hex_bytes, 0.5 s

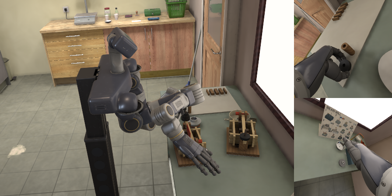R 123 764 854, -1 100 1, 87 2 -50, 28, tips 56 104 74, 27 141 100, 4 153 102, -18 144 97, -40 121 87. L 182 1102 1798, 0 100 0, -52 0 -86, 38, tips 15 -19 124, 24 -73 126, 6 -73 125, -10 -40 66, -21 -39 59. Base. Camera 1908, -3 48 88, 100 7 0

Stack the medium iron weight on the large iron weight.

800800800800800800B5A8008008008008008008008008008008008008008008008047F96E7800800800C7581376F7D77FA8617EE8008567E98018017CC80C7F37D5800800800
